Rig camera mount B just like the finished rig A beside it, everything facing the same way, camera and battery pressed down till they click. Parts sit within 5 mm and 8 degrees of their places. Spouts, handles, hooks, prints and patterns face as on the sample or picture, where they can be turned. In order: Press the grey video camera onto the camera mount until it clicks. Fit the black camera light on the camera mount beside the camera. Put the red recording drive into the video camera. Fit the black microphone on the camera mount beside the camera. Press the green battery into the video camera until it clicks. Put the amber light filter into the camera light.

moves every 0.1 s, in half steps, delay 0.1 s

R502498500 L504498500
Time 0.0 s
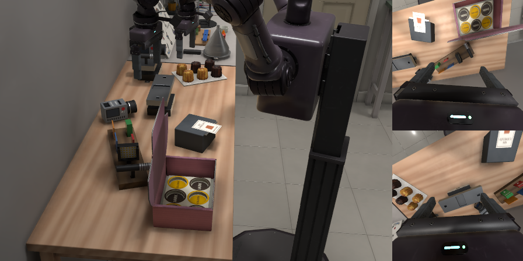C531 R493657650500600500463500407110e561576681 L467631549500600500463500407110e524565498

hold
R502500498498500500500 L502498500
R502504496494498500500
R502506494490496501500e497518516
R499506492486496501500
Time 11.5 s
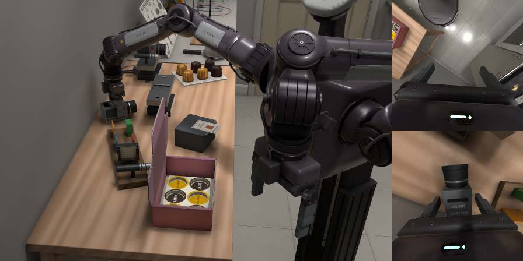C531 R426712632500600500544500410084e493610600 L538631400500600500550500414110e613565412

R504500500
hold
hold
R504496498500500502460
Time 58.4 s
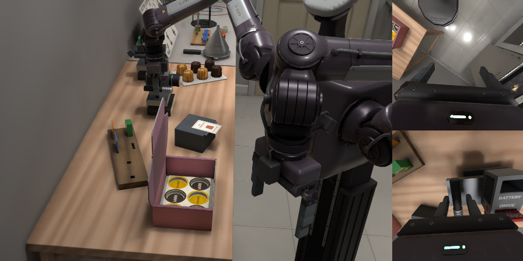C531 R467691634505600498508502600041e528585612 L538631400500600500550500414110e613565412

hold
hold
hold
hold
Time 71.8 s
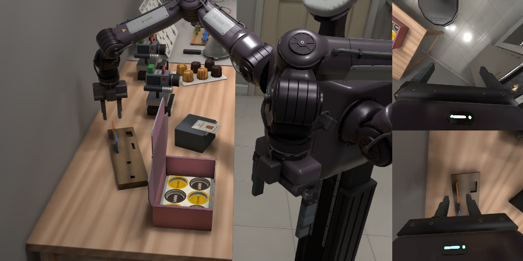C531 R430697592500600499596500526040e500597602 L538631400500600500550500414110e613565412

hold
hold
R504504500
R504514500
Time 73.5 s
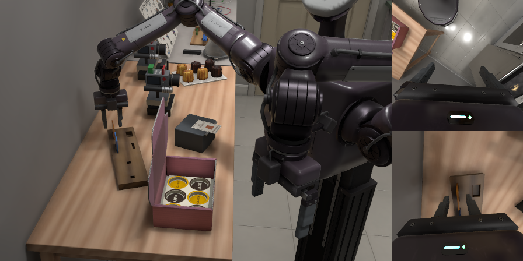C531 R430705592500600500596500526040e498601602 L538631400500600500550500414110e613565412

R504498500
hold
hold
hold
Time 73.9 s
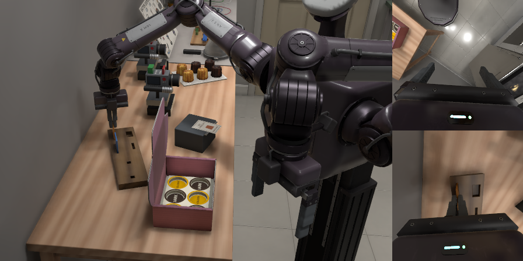C531 R430705592500600500596500526003e498601602 L538631400500600500550500414110e613565412

hold
R504486500
R504468500
R504442502500502500500
R506420506
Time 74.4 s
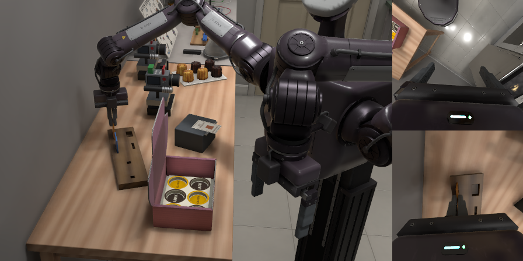C531 R430702592500600500596500526003e499600602 L538631400500600500550500414110e613565412

R511404515500504500500
R518400529500508500500
R525406544500508500500e532456498
R530414556500508498500e533450489
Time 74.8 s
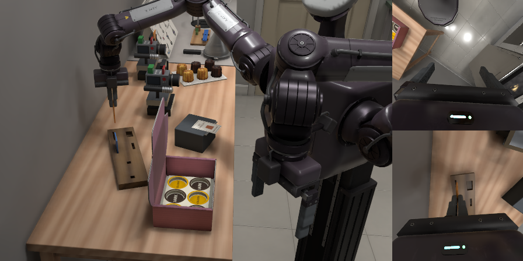C531 R432683596499600500597501523003e505592603 L538631399500600500550500414110e613565412

R537426567500510498500e535452489
R542438577502510500500
R545448583502510500500
R545456587500510500500
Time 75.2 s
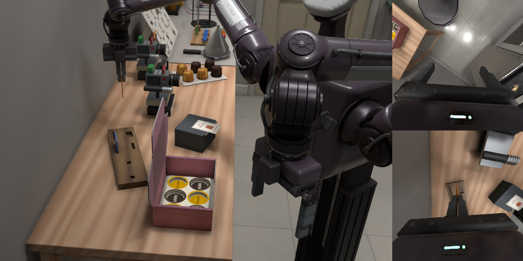C531 R439667610500600500599500516003e514582603 L538631400500600500550500414110e613565412

R547466591500510500500
R549474592502510500500
R549478592502510500500
R549480592500508500500
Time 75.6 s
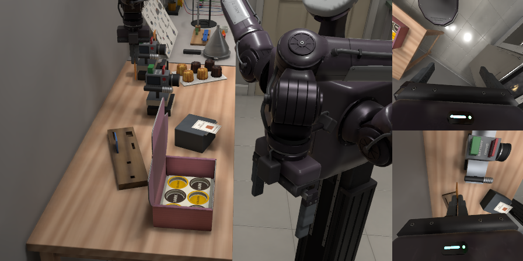C531 R449659631500600500600500508003e521580605 L538631400500600500550500414110e613565412

R549482592500508500500
R547484593502510500500
R549486594502510498500
R549488594502510498500
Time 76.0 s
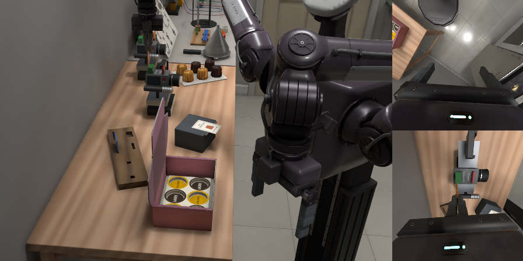C531 R457656649499600499600501502003e521580605 L538631400500600500550500414110e613565412

R549494592502510500500
R547506589500508500500
R540530573500506500500
R530550554502504500500
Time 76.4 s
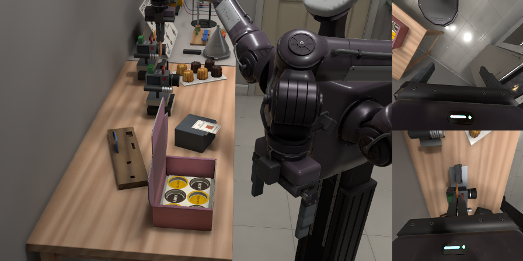C531 R469655672500600500600500494003e514587607 L538631400500600500550500414110e613565412

R516544527
R506526506
R504512498
R504506498
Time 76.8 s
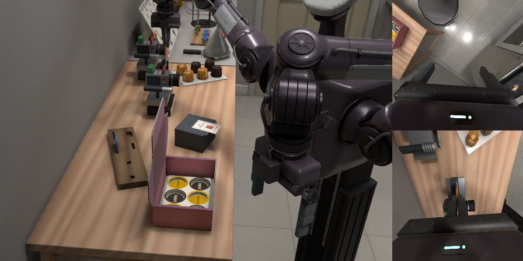C531 R472664680500600500600500492003e514594611 L538631400500600500550500414110e613565412

hold
hold
R502500498
hold
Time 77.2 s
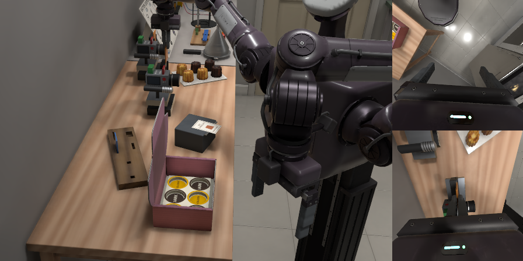C531 R472665680500600500600500492003e515594611 L538631400500600500550500414110e613565412

R504498498
R504502498502500502500
R504506496
R504506496502498502500
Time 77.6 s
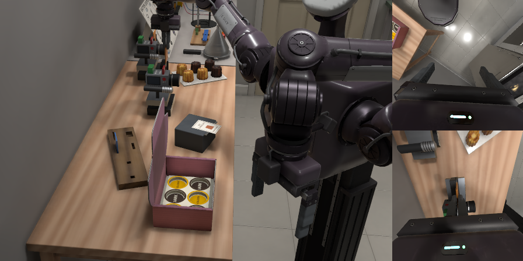C531 R472665680500600501600500492003e516594612 L538631400500600500550500414110e613565412

R504506498
R504508498
R502508500
R502508500
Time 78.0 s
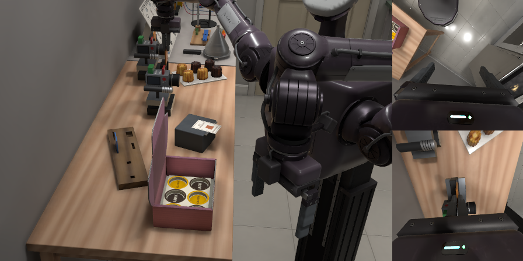C531 R472667679499600502600501493003e518594613 L538631400500600500550500414110e613565412

R502508498
R502510498
R504510500
R504508500
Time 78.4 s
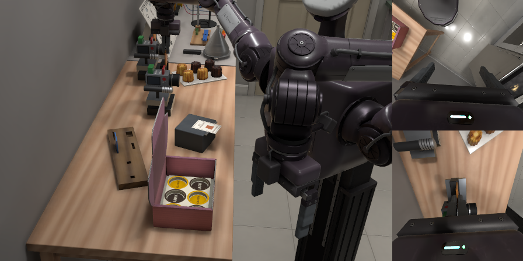C531 R472669679499600502600501493003e518595613 L538631400500600500550500414110e613565412

R504508498
R502510498
R502510498
R504508500
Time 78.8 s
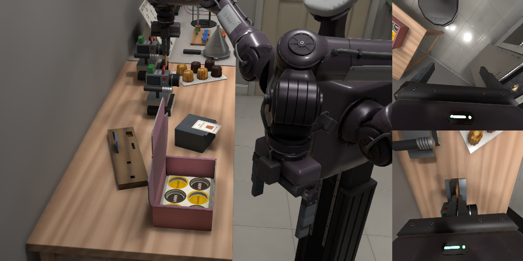C531 R472672679499600502600501493003e518596614 L538631400500600500550500414110e613565412

R504510500
R504510498
R504510498
R504508500
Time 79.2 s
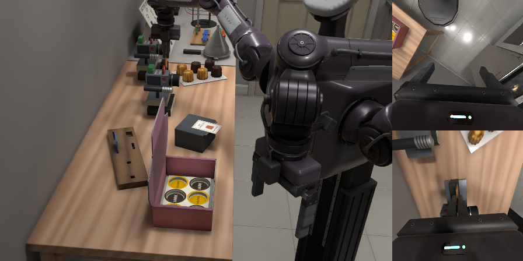C531 R472675679499600502600501493003e519597615 L538631400500600500550500414110e613565412

R504508500
R502508500
R502510498
R504510498
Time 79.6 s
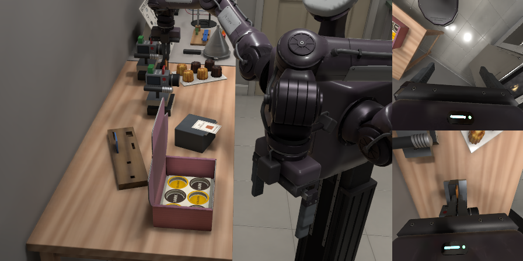C531 R472677679499600502600501493003e519598616 L538631400500600500550500414110e613565412

R504506500
hold
R502502500
hold
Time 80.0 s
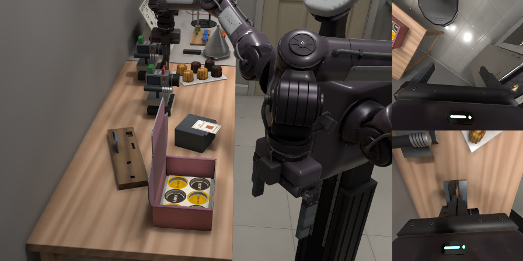C531 R472678679499600502600501493003e519599616 L538631399500600500550500414110e613565412

hold
hold
R504498500
hold
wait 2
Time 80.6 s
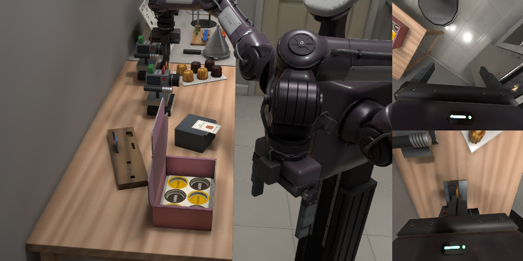C531 R472678679499600502600501493003e519599616 L538631400500600500550500414110e613565412

R502498498500500500537
hold
hold
hold
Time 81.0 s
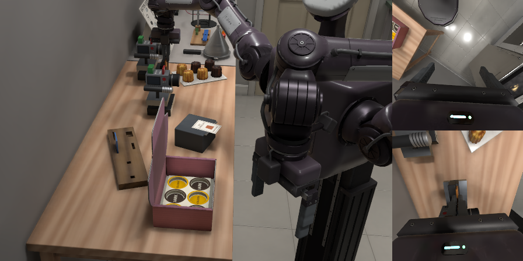C531 R472678679500600502600501493004e519599616 L538631400500600500550500414110e613565412

hold
R504498500
hold
hold
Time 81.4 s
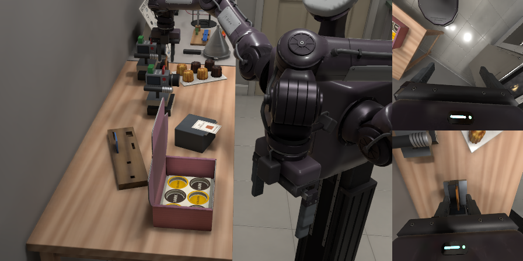C531 R472678679500600502600501493040e519599616 L538631400500600500550500414110e613565412

hold
hold
hold
hold
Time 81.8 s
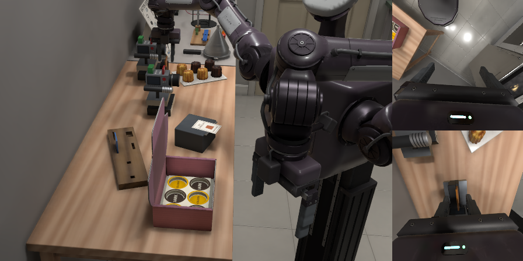C531 R472678679500600502600501493040e519599616 L538631400500600500550500414110e613565412

R504498498
hold
R504498498
hold
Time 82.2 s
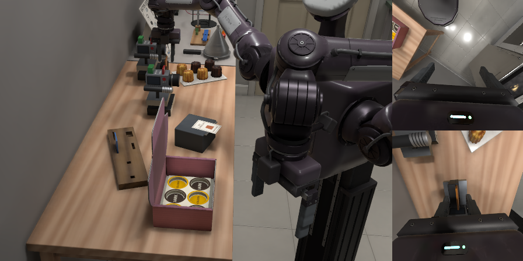C531 R472678679500600502600501493040e519599616 L538631400500600500550500414110e613565412

hold
hold
R502488500
R504474498
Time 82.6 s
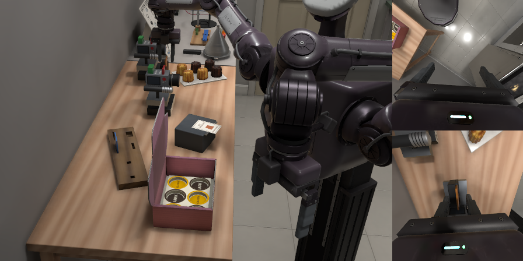C531 R472678679500600502600501493040e519599616 L538631400500600500550500414110e613565412

R506450498
R508428493
R516416477
R527420458
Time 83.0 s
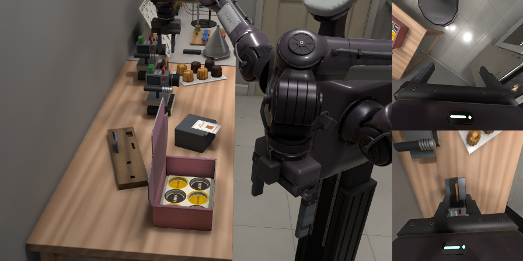C531 R473666678500600502600501493040e518594613 L538631400500600500550500414110e613565412

R536438445e563432479
R540460441
R533480455
R518490475
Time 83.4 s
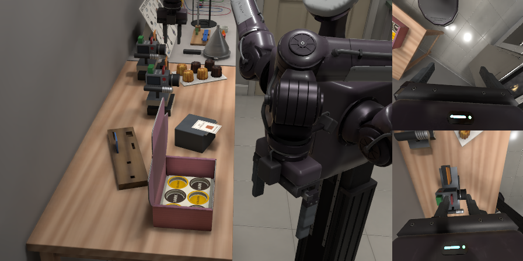C531 R480654667499600502600501493040e531580609 L538631399500600500550500414110e613565412

R507496487
R504498494
R504498496
hold
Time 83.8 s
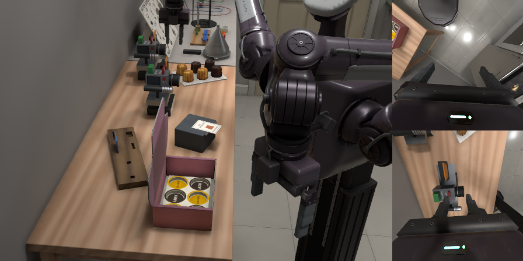C531 R481654664500600502600501493040e536578609 L538631400500600500550500414110e613564412

hold
hold
hold
hold
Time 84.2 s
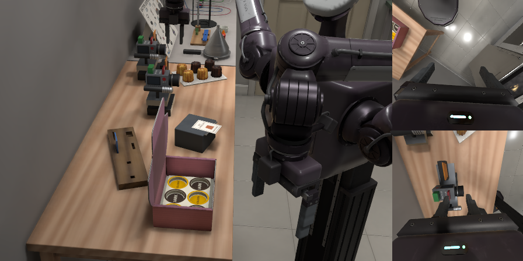C531 R481654664499600502600501493040e536578609 L538631400500600500550500414110e613565412

hold
hold
hold
hold
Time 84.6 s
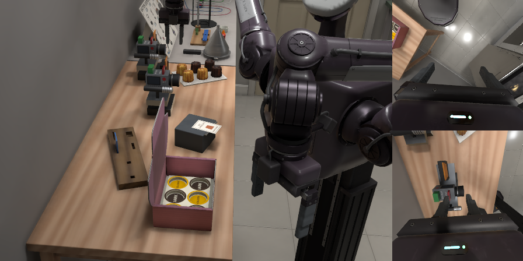C531 R481654664500600502600501493040e536578609 L538631400500600500550500414110e613565412

hold
hold
hold
hold
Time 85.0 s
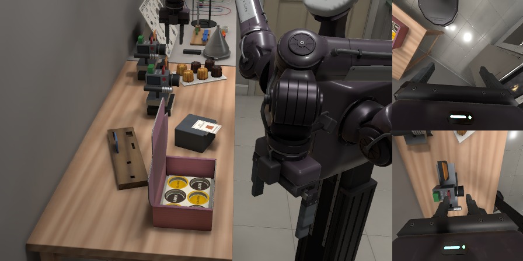C531 R481654664500600502600501493040e536578609 L538631400500600500550500414110e613565412

done
